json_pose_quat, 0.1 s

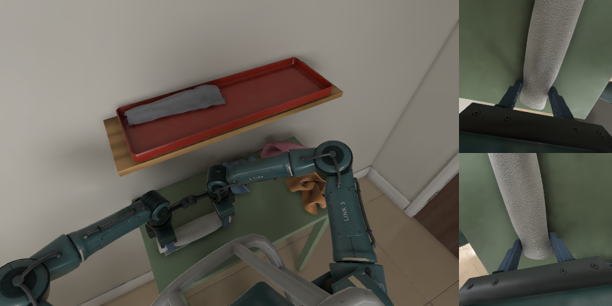R 465 -116 26, 0 0 -100, 100 1 0, 56. L 464 68 25, 0 1 -100, -100 0 0, 55. Base. Camera 53 44 836, 60 -29 -75, -44 -90 -1
{"right": {"position": [0.465, -0.116, 0.026], "rotation": [0.001, -0.704, -0.711, 0.002], "gripper": 0.056}, "left": {"position": [0.464, 0.068, 0.025], "rotation": [0.004, -0.706, 0.708, 0.002], "gripper": 0.055}, "base": [0.000, 0.000, 0.000]}

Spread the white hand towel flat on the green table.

{"right": {"rotation": [0.000, -0.704, -0.711, 0.000], "gripper": 0.080}, "left": {"position": [0.464, 0.067, 0.025], "rotation": [0.004, -0.706, 0.708, 0.001], "gripper": 0.080}}
